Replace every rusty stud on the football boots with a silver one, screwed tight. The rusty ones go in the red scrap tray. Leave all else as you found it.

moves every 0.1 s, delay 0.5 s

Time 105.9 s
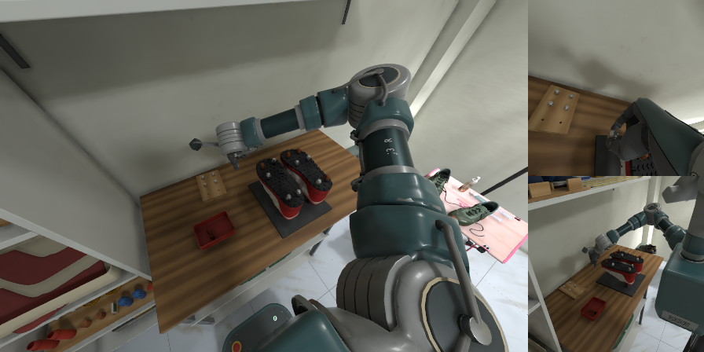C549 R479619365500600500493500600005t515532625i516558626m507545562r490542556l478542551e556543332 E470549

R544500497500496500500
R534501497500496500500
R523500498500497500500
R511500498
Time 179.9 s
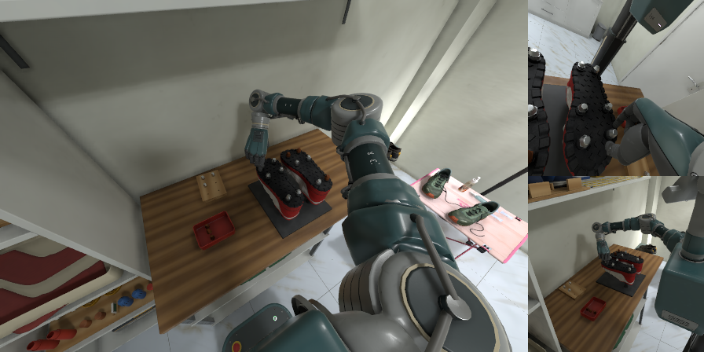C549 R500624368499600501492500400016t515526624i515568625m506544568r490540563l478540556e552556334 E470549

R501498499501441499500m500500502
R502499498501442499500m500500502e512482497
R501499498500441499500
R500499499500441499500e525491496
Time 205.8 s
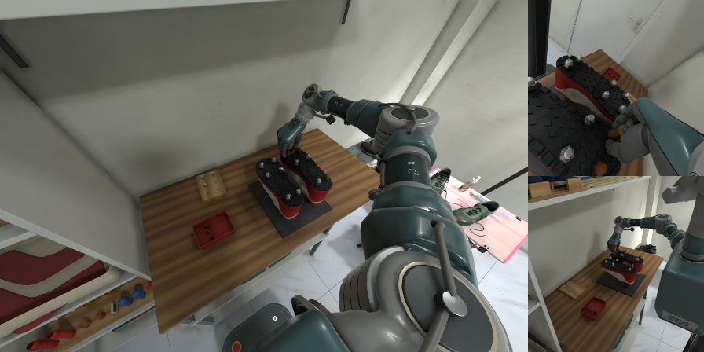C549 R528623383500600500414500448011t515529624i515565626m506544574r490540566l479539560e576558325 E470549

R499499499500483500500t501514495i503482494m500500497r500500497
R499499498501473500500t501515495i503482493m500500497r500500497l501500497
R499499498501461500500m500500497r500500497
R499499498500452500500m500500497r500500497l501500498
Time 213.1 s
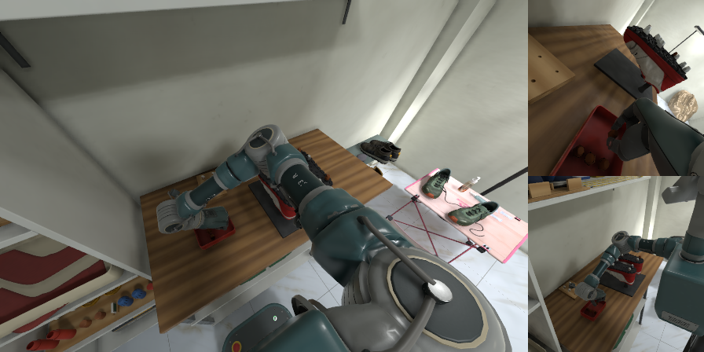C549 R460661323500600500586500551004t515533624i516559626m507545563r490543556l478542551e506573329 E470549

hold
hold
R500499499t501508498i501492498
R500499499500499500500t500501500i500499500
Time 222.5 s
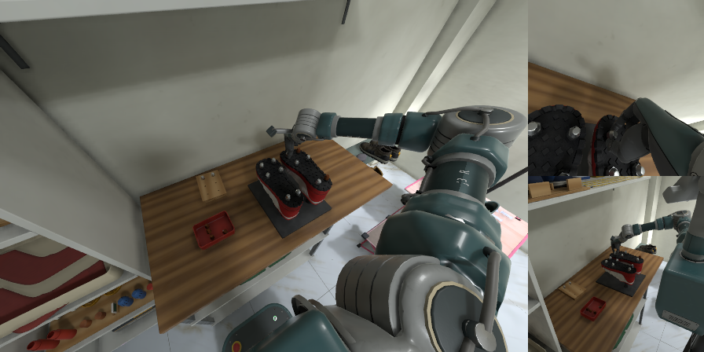C549 R527623384500600500489500599006t516531624i516557625m507545563r490543556l478542551e594551312 E470549

R498501498501557499500
R498501498501559499500
R498501498500559499500t505511497
R497501498500558500500e452500522
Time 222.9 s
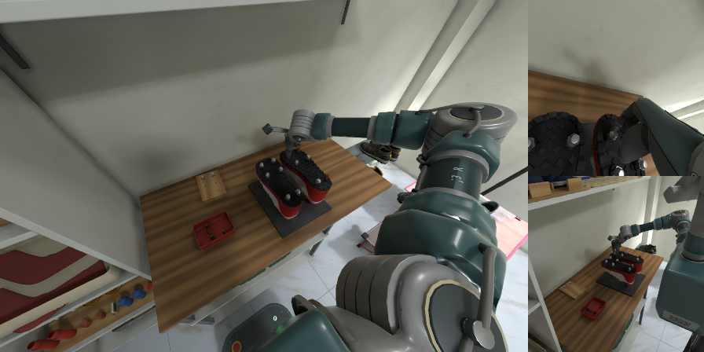C549 R527624385499600500511500599006t515530624i517556625m507545563r490543556l478542551e592551314 E470549

R497500498500558500500
R496499499500558500500
R496500499500559500500
R496500499500559500500e463511510
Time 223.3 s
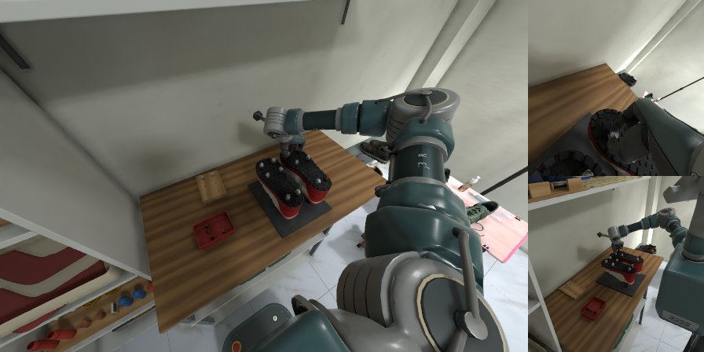C549 R527624385500600501578500563005t513531624i516557625m507545563r490543556l478542551e577550325 E470549

R496500499500558500500e466510508
R496500500500558500500e470511505
R496500501500558501500t504507499e477514503
R496500501501558501500
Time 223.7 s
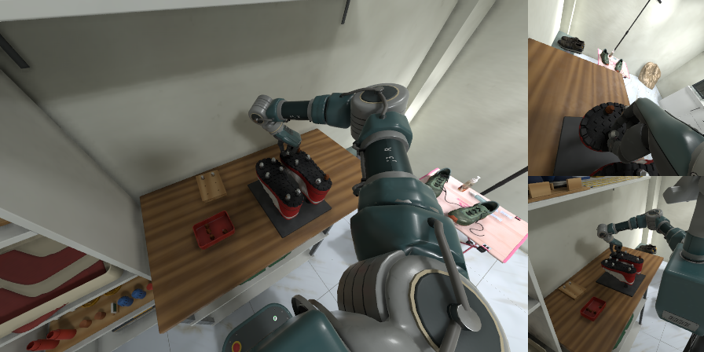C549 R527624384500600500599500488005t513532623i516559626m507545563r490543556l478542551e560551332 E470549

R497500501501558501500t502505499
R498501501501558501500i502484495
R499500501501558501500t499504498
R499500501501558500500t498504498
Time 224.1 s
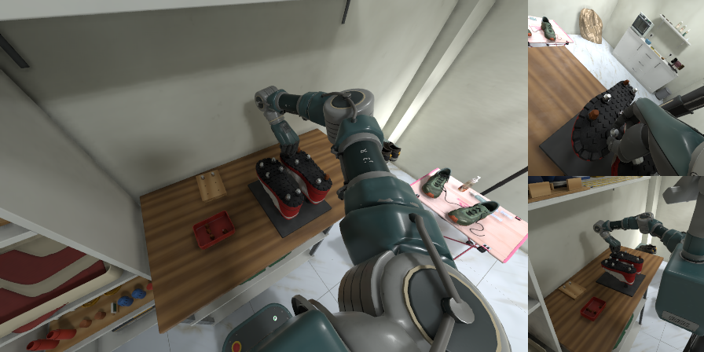C549 R527624384501600500560499420004t516534623i516561626m507545563r490543556l478542551e548555335 E470549

R499500501500559500500t497504498
R499499501501559501500t497505499
R500498500501559501500
R500498500501559501500t497507498
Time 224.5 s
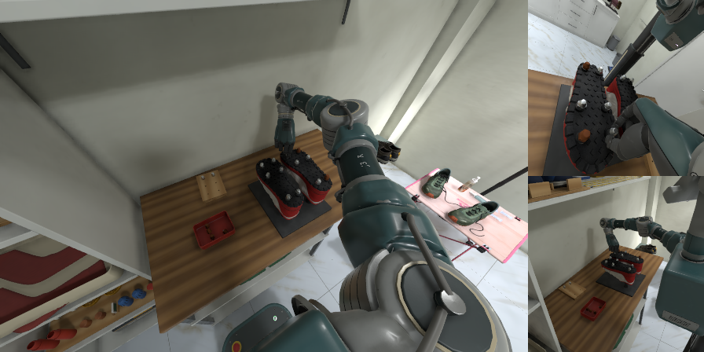C549 R527624385501600500484500401003t519535623i516561626m507545563r490543556l478542551e547560335 E470549

R501498500501559501500
R500497500501555501500
R500497499501537501500
Rt498510497
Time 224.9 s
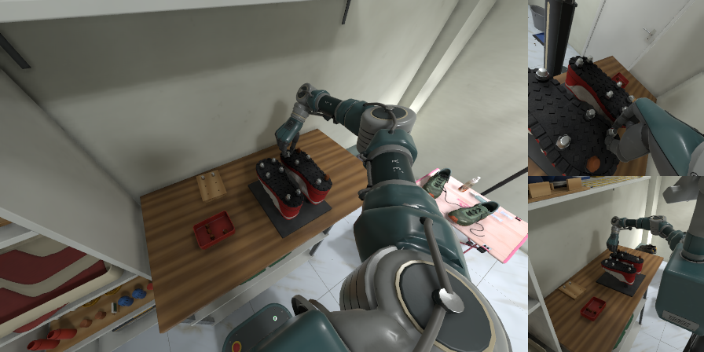C549 R527624385501600499418501443005t519532624i516559626m507545562r490543556l478542551e567560330 E470549

hold
hold
hold
Rt500505499i501494498
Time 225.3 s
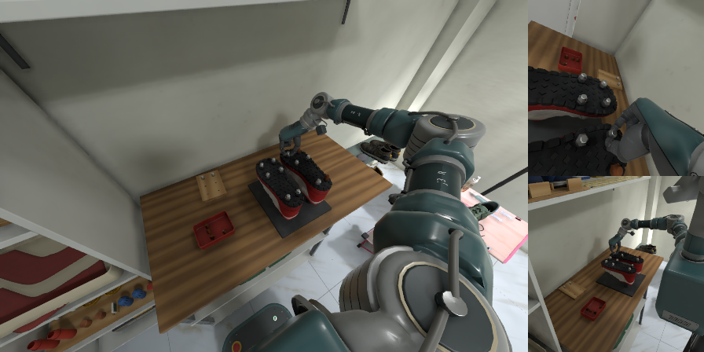C549 R527624385501600499401501515005t517531624i516558626m507545562r490543556l478542551e588558317 E470549

R500498500501498500500t501500500i500499500
R500498500501496500500t500499500i500501500
R500498499500490500500t500498500i500501500
R500499498500473500500t499498500i500502500
R499499498500454500500t500497500i500502500e463503527
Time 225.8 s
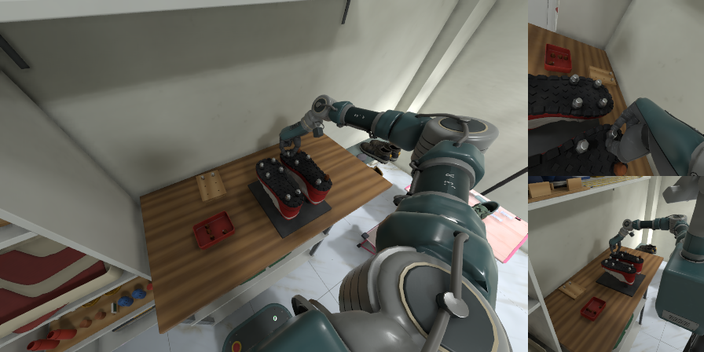C549 R527624385500600499402500522005t516531624i516558626m507545562r490543556l478542551e591558315 E470549

R498499498500443500500t499496500i499507499m500499504r500498504l501498502
R498498498500440500500t499498500i499508499r500499503l500499503
R499499497499440500500t499500500i499505499m500499508r500498506l501498506
R499499497499441500500t499501500i500501500r500499505
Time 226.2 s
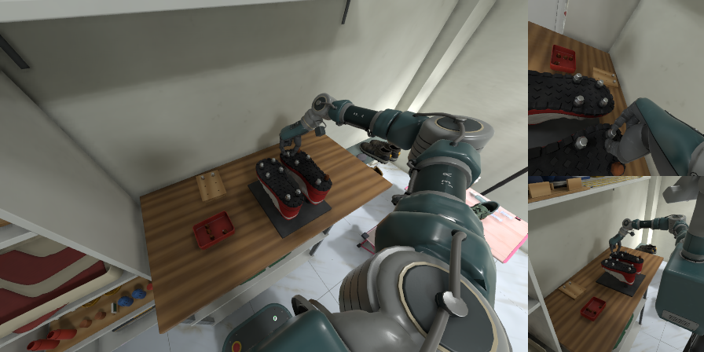C549 R527623385500600500401500512009t517529624i516560626m507545563r490543556l478542551e590558316 E470549

R499499497500441499500m500500502r500500504l500500503
R499499496500441499500m500500502r500500502l500500502
R500498496500440499500r500500502l500500502
R500498496500440499500
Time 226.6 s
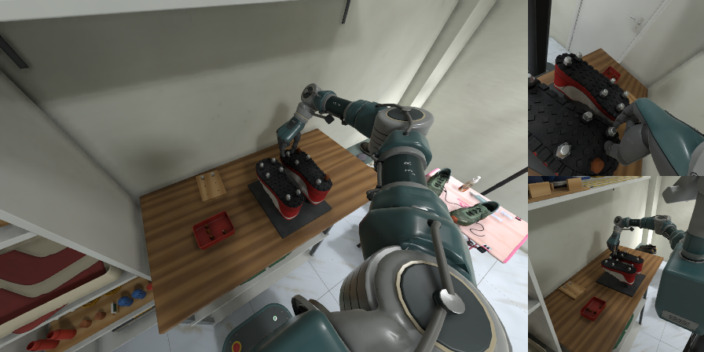C549 R527623385500600501421500439015t516526624i515568625m507544566r490542559l478540554e573559326 E470549

R501499497500441499500m499500502e491486502
R501499497501441498500r500499501
R501499498501441499500m500501502
R500499497500441499500m500501501
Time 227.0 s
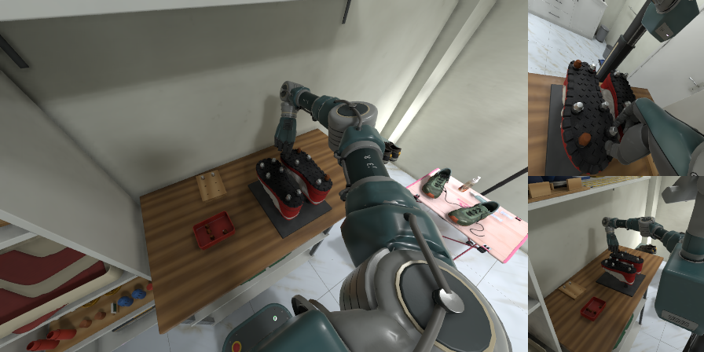C549 R527624384499600500491500400014t515526624i515568625m507543571r490541564l478539558e551561334 E470549

R501500497500441499500
R501500498500441500500
R501500498500442500500
R501499498500442500500
